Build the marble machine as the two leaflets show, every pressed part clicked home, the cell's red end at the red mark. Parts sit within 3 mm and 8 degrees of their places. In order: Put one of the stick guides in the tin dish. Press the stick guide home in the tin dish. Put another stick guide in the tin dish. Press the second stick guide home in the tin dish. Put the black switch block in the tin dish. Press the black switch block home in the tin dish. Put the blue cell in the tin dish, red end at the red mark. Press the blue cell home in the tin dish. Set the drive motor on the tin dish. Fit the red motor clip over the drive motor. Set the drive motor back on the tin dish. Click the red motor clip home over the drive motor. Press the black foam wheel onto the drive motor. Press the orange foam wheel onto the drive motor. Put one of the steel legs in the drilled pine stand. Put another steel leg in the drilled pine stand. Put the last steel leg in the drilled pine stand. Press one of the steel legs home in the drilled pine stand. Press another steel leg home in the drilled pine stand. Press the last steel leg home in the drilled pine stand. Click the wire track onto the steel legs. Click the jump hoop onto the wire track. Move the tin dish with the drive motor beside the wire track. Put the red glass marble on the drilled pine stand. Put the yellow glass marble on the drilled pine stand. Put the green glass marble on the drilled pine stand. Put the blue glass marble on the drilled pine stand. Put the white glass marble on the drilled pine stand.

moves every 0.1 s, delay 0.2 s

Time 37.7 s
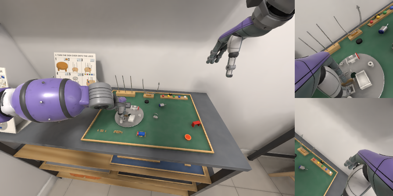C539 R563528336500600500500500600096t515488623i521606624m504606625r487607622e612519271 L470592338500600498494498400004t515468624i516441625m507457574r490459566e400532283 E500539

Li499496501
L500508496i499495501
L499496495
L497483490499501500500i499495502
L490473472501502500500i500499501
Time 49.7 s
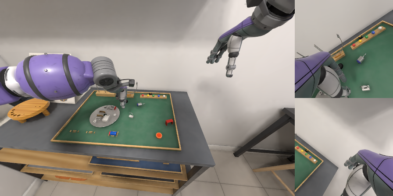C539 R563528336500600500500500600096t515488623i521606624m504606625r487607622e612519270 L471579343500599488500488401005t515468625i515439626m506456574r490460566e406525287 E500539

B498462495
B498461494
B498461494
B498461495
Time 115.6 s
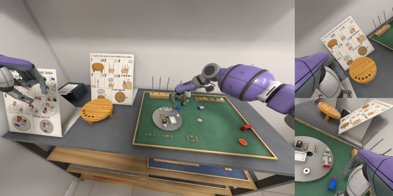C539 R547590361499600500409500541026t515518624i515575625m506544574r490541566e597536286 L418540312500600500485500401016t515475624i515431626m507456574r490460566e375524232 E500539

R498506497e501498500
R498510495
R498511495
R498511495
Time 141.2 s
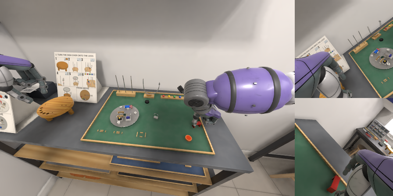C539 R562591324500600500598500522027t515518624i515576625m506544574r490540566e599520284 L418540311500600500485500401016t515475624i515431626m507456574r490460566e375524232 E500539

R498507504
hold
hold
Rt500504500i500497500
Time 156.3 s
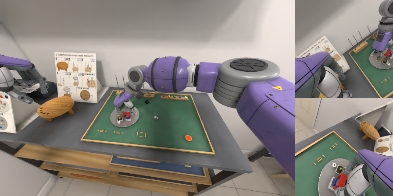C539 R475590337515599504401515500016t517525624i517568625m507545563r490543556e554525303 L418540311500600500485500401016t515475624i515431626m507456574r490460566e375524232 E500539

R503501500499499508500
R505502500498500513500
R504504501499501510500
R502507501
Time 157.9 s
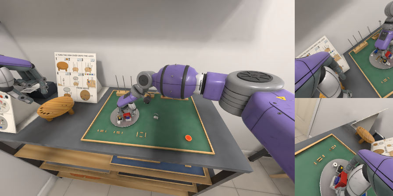C539 R475592338501600502400501499016t516526624i517570626m507545563r490543556e562532302 L418540312500600500485500401016t515475624i515431626m507456574r490460566e375524232 E500539

R500500501
hold
hold
hold
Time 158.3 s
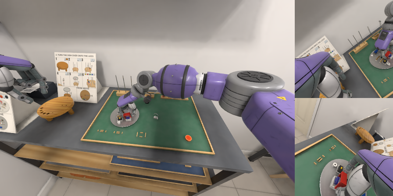C539 R475592338501600502400501499016t515526624i517569626m507545563r490543556e562532302 L418540312500600500485500401016t515475624i515431626m507456574r490460566e375524232 E500539

R500500500
hold
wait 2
Rt504530489i503468487
Rt502515496i500484496
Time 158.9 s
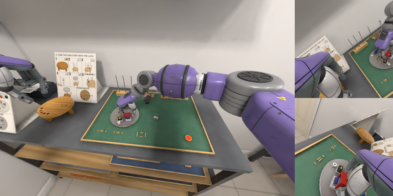C539 R475592338501600502400501499016t515526624i517569626m507545563r490543556e562532302 L418540312500600500485500401016t515475624i515431626m507456574r490460566e375524232 E500539

Rt501500500i501500500
Rt500499500i503501500
Rt500499500i502502500
Rt500499500i501501500
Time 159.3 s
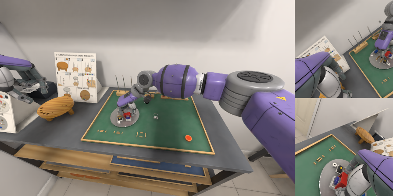C539 R475592338500600502400501499019t515524624i516571626m507545563r490543556e562532302 L418540312500600500485500401016t515475624i515431626m507456574r490460566e375524232 E500539

Rt500497500i501502500
Rt499492500i499506500m500499505r500498504
Rt499494500m500499506r500499505
Rt500497500i498502500m500500506r500499505
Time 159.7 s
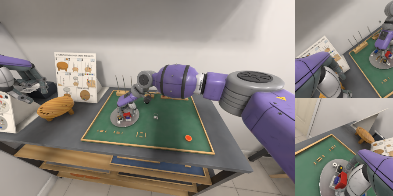C539 R475592338501600502400501499022t515522624i518573626m507545563r490543556e562532302 L418540312500600500485500401016t515475624i515431626m507456574r490460566e375524232 E500539

Rm499500506r500499505
Rm499500505r500499504
R501498500i499499499m500500504r500499504
R501495499i499499499m500500502
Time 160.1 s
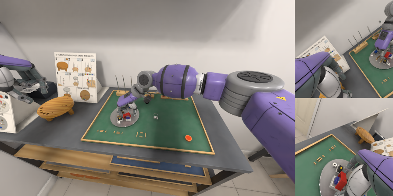C539 R475592338501600502400501499028t515517624i516577626m506544571r490541563e562532302 L418540312500600500485500401016t515475624i515431626m507456574r490460566e375524232 E500539

R500491499
R500493500
R500496501
hold
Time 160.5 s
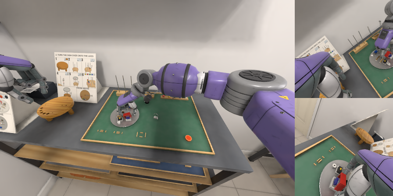C539 R476589337500600502400500499027t515517624i515576625m506544574r490541566e562531302 L418540312500600500485500401016t515475624i515431626m507456574r490460566e375524232 E500539

hold
R500500500501500500500
R500500499504500502500
R500500499507501504500
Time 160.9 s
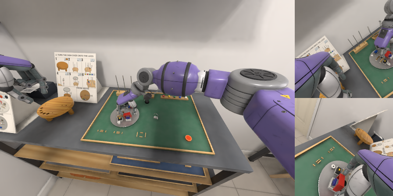C539 R476589338500600503400501499027t515517624i515576625m506544574r490541566e562531302 L418540312500600500485500401016t515475624i515431626m507456574r490460566e375524232 E500539

R501500498508501505500
R501500498507501505500
R500500499504500503500
hold
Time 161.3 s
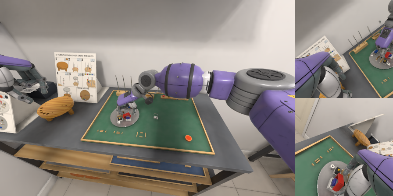C539 R475589337494599513400494500027t515517624i515576625m506544574r490541566e567530301 L418540312500600500485500401016t515475624i515431626m507456574r490460566e375524232 E500539

R499502500
R500504500
R500506500
R500507501
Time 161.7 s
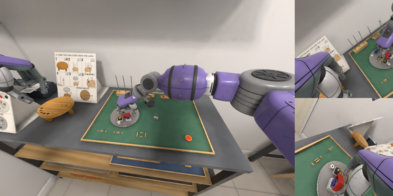C539 R475589337493599514400493500027t515517624i515576625m506544574r490541566e568531301 L418540312500600500485500401016t515475624i515431626m507456574r490460566e375524232 E500539

R500507500
R501506500
hold
Ri501495500
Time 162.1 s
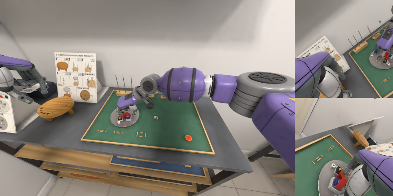C539 R475591337493599514400493500029t515517624i515579625m506544574r490541566e568533301 L418540312500600500485500401016t515475624i515431626m507456574r490460566e375524232 E500539

Rt500503500i501499500
Rt500505500i501500500
hold
Rt500504500i500499500
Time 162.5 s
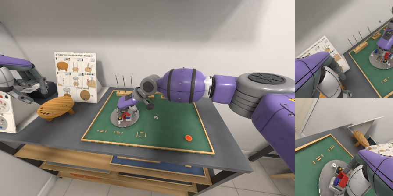C539 R475592337493599514400493500028t515520624i515581625m506544574r490541566e568533301 L418540312500600500485500401016t515475624i515431626m507456574r490460566e375524232 E500539

Rt500503500i500499500
Rt500503500i500499500
Rt500503500
Rt500503500i500499500
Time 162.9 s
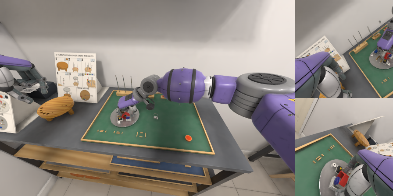C539 R475592337493599514400493500024t515524624i515582625m506544574r490541566e568533301 L418540312500600500485500401016t515475624i515431626m507456574r490460566e375524232 E500539

Rt500503500
Rt500503500
Rt500501499i500496500
Rt501505498i501491500m500500499r500500499
Rt500505499m500500497r500500498
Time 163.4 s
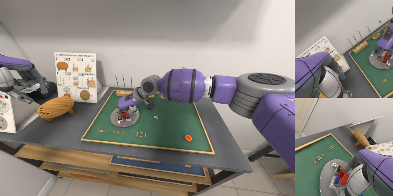C539 R475592337493599514400493500021t515527624i515583625m506544574r490541566e568533301 L418540312500600500485500401016t515475624i515431626m507456574r490460566e375524232 E500539

Rr500500497
Rm500500497
Rr500500498
hold
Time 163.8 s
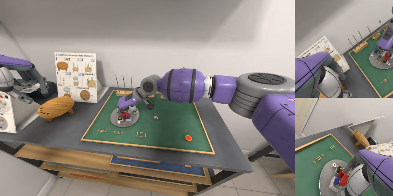C539 R475592337493599514400493500018t515530624i515581625m506544570r490541562e568533301 L418540312500600500485500401016t515475624i515431626m507456574r490460566e375524232 E500539

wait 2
R500499501
R500496501
R501494500t500504499i500492500
R501493500t501506498i500492499e501492500
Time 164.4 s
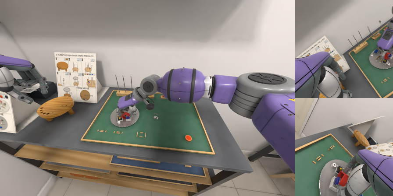C539 R475591337493599514400493500017t515529624i515579625m506544570r490541562e568532301 L418540312500600500485500401016t515475624i515431626m507456574r490460566e375524232 E500539

R500495500t501508498i500492499m500500499r500500499
Rt501509498i501492499
Rt501509498i501492499m500500498r500501498
Rt501509498i501490499
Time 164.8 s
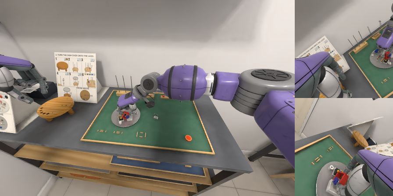C539 R475589337493599514400493500011t516534623i515575625m506544569r490541561e568530301 L418540312500600500485500401016t515475624i515431626m507456574r490460566e375524232 E500539

Rt501510497i501488498m500500498
R500498501497500498500t501510497i501486498r500500499
R500495501494500496500t501512496i502485497m500501498
R500493502493499495500t501513496i502484497r500500498
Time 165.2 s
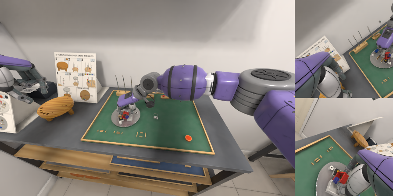C539 R475589337494599513400494500009t516535623i515574625m506544567r490542560e567530301 L418540312500600500485500401016t515475624i515431626m507456574r490460566e375524232 E500539

R500492502492499496500t501515495i502483496r500501498
R500495501495500497500t501513496i501486497m500500498
Rr500501498
Rt501514495i502485496m500500498
